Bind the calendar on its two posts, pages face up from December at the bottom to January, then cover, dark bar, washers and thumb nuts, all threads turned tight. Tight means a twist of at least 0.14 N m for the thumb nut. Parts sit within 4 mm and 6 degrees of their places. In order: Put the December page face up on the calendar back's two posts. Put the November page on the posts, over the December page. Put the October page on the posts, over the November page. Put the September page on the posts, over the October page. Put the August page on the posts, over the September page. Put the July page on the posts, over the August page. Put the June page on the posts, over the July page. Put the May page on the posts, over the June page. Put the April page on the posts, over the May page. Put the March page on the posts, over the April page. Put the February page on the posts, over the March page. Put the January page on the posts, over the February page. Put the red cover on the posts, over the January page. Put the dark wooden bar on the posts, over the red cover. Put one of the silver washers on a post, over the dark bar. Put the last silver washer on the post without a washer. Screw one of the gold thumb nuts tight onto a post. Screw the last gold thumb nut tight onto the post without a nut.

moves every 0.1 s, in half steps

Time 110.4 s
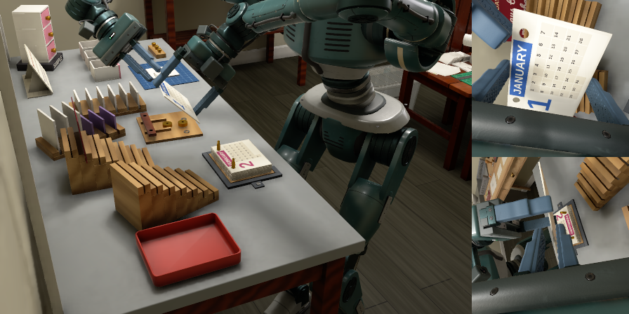C530 R458607519571559462431570479016e440570613 L467618513432571480568571520099e552553473

R461442505487500527500e509468518 L509506505501500496500
R441472501486500533500 L526516512504498489500
R416506499484500537500 L548528521508498480500
R399526500486498538500 L568542529511496470500
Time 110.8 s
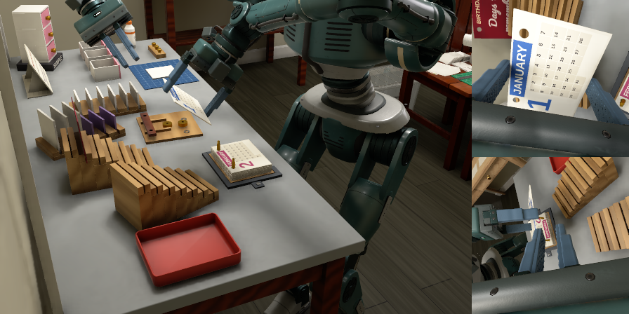C530 R443601520554570454416546472016e441566615 L474622516440578482574562524099e552553473

R398534500486498538500 L580548533513496464500
R398534500488498538500 L585550537514494462500e496506501
R395534501490498539500 L587550537516494461500e494510500
R395534501492496539500 L587548537514494460500
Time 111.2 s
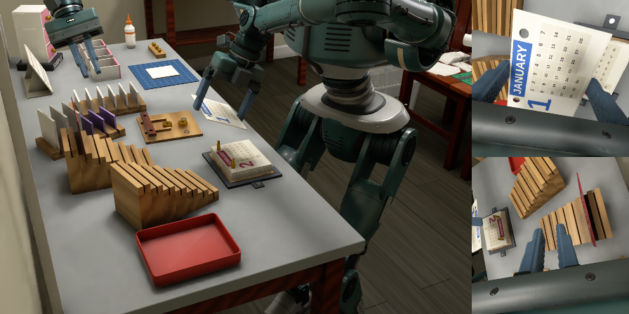C530 R421608520535579449408520467016e441568613 L491633523464593489587538533099e551554472

R414538501493496537500 L583550536514494460500
R448546501494496532500 L577554534514494462500
R479538500496498520500 L559560525511494464500
R494522500499500510500 L538568514511494466500
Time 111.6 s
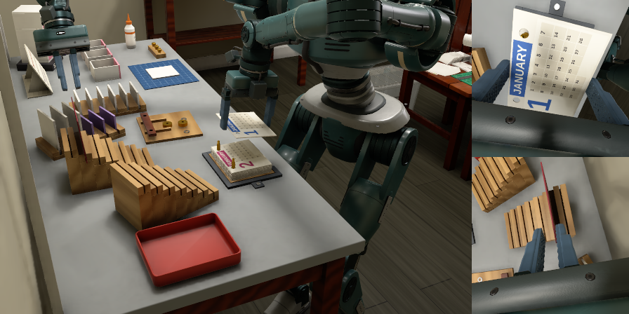C530 R412615520521582447407501464016e440570613 L505643529487599496591513538099e548561472

L515558507508496473500
L506532502
L502510501501500496500
L500502500
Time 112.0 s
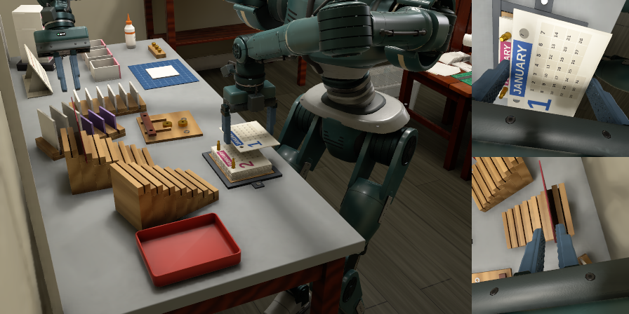C530 R412616520520582446406500465016e440570614 L507651530500600500592500540099e545568472

hold
hold
hold
R504514489 L491504487
R509532478e497502482 L481508473
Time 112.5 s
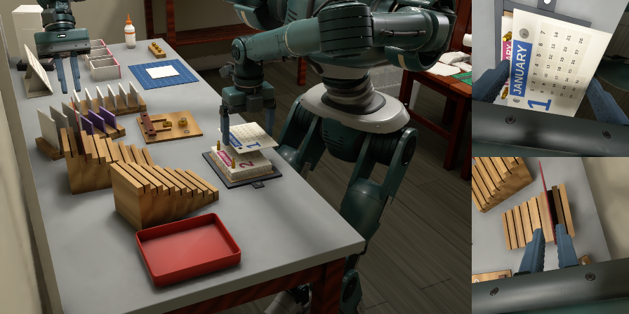C530 R412617519520582446406500465016e440570613 L506651529500600500592500540099e545568472

R513542473 L477510468
R512540474 L480508471
R510528482 L486508483
R505516491500500500484 L495512494
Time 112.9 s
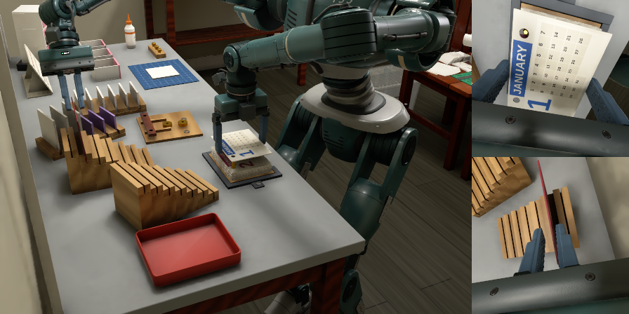C530 R414625514520582447406500465016e439572609 L502653523500600500592500540099e547570470

R503506497 L500518500
L499522502
L500518500
L500512500
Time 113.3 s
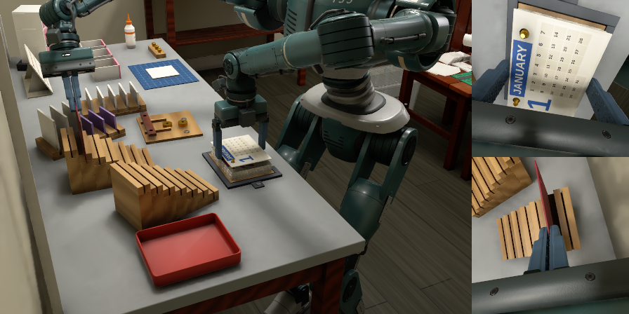C530 R414625513520582447406500465001e439572609 L502657524500600500592500540099e546572471

hold
hold
hold
L500502500
L500504500500500500511
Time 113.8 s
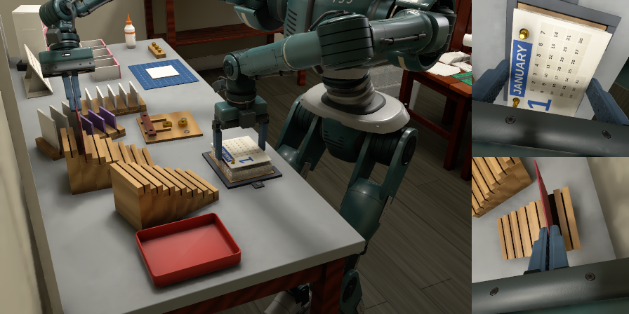C530 R415625513520582447406500465001e439572609 L502658524500600500592500540101e546573471

hold
hold
hold
R500498500 L500496500
R500490500 L500478500
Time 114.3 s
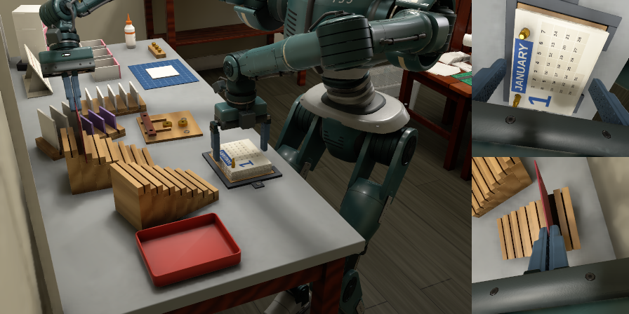C530 R414625513520582447406500465001e439572609 L502658524500600500592500540110e545573471

R500476500 L500454500499500502500
R500450500 L498432499497502510500e518448497
R500426500 L494418498494502519500
R506408500499500497500 L490410497492504527500
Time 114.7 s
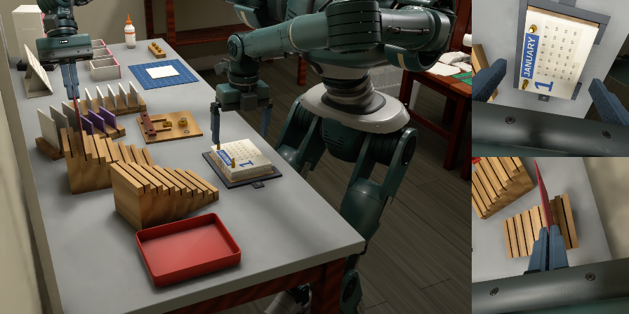C530 R414618513520582447406500465001e440569609 L502648524495600498592505539110e549564470

R516410501500502494500 L487412494489504530500
R537434501503502484500 L478418491488504532500
R560464502506502475500e505484504 L466424489487506534500
R576494505506502466500e501496509 L452432485490506532500
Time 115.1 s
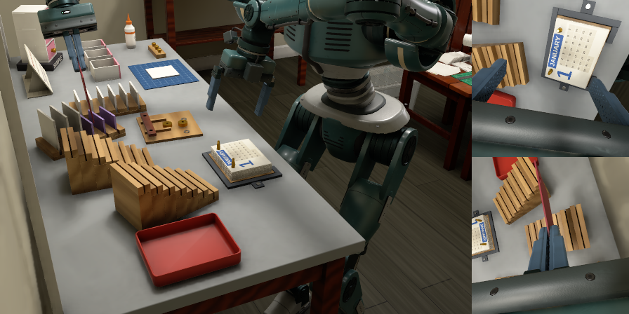C530 R420602514526581447406508466001e441564610 L498630522473596491589528535110e555552470

R588506506507504463500e500504515 L441434482488504532500
R592514506510504461500 L432440477488504532500
R592514506512502462500 L428442476488504532500
R592512506512502460500 L428448476487504534500
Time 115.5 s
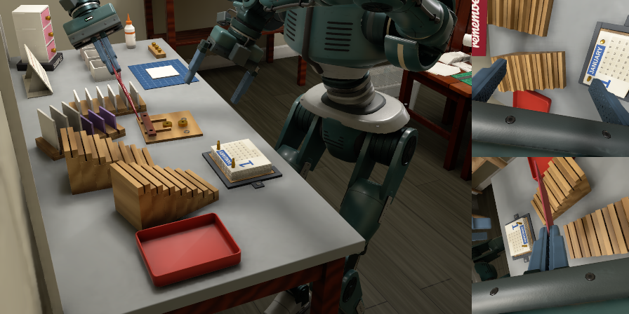C530 R441604515548574452412537470001e441566612 L484615518449585484580553528110e558547471

R592510507514502460500 L434458477488504532500
R590514507516500463500 L456488486490504526500
R582518506515500465500 L481514494492502519500
R555526504513500471500 L496520499495502511500e493504502
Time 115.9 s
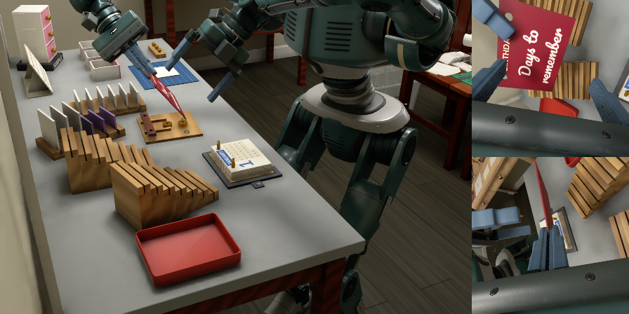C530 R457606516564565458424560475001e440569613 L474610514435573480570568522110e557548471

R522530503509500478500
R504522501506500487500
hold
hold
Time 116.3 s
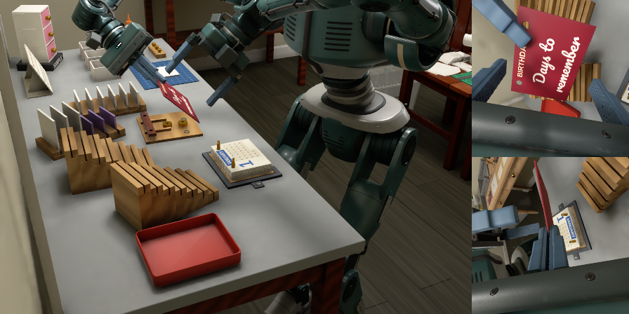C530 R462611517572558462433571480001e440572611 L474612514432571479568571520110e556547472

hold
L488508498
L476518495
L467526492500502500500
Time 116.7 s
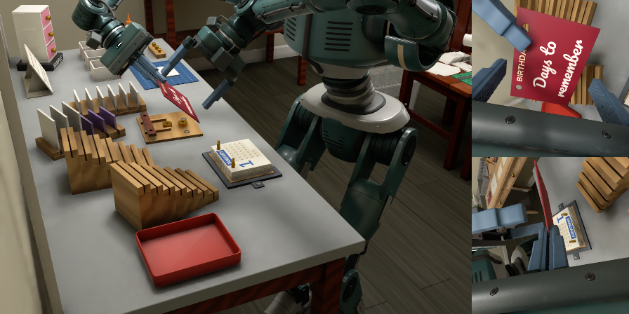C530 R462611517572558462432571480001e440572611 L471614514432571479568571520110e555549472

L467528492
L476522495
L488512498
R502500501 L496504499
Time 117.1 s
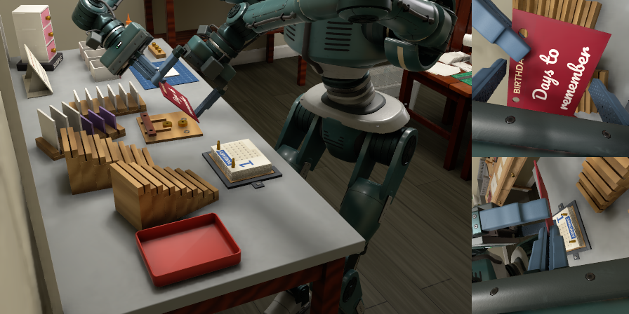C530 R462611517572558462432571480001e440572611 L467618513432571480568571520110e552553472

hold
hold
L500500500500500500485
hold
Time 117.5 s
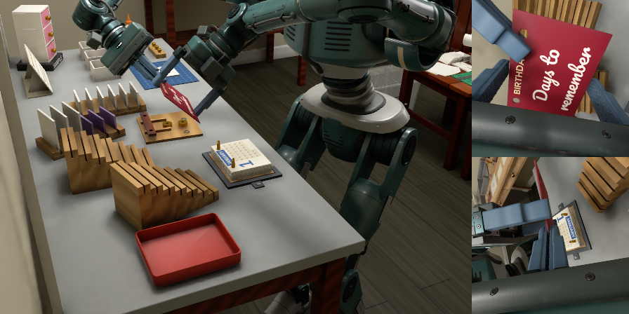C530 R462611517572558462432571480001e440572611 L467618513432571480568571520100e552553472

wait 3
L500500500500500500494
hold
hold
R500500500500500500515
hold
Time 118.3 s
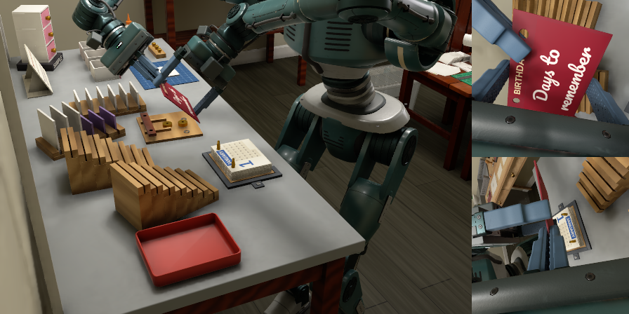C530 R462611517572558462432571480002e440572611 L467618513432571480568571520099e552553472

hold
hold
R490494505
R475480513e503488505
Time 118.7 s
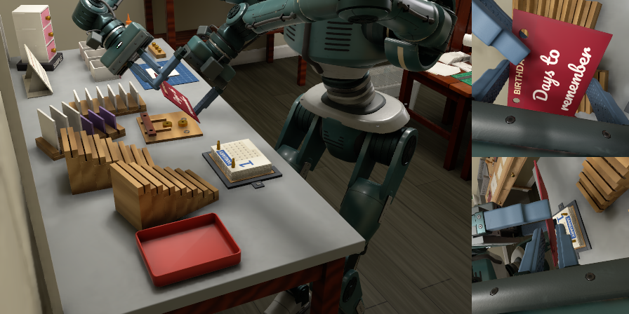C530 R461611517572558462432571480016e440572611 L467618513432571480568571520099e552553472

R467460517500498506518
R472444515500494519500
R474448517503490530500 L510504503501500496500
R469470526506488535500 L526514510504500489500
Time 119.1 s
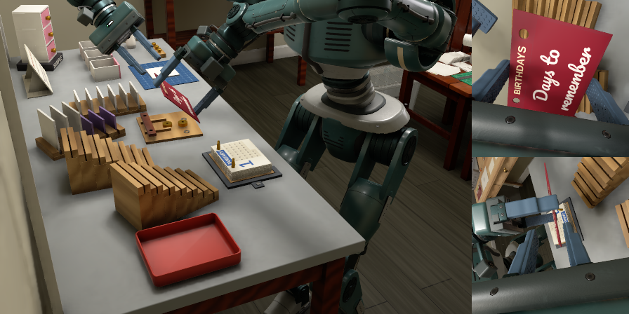C530 R456602520568564464427565478034e441566612 L467618513432571480568571520099e552553472

R458498540508486536500 L546528520508498480500
R449522549508486536500 L566540529511496470500
R441536555507486538500 L581548536515494465500e497502501
R441538557508484536500 L585550537516494463500
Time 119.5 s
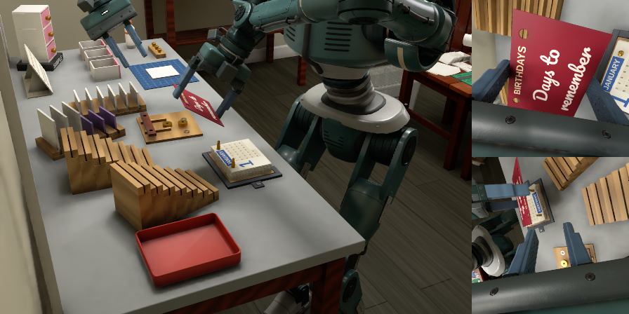C530 R447603529552581473415545473034e442563616 L478625517445582484578557525099e552553472

R440538559510482536500e507496525 L587550537514494460500
R438538558510482535500e507496525 L585550537514494460500
R438536558510484535500 L583550536514494460500
R438536558512482535500 L577552534512494462500
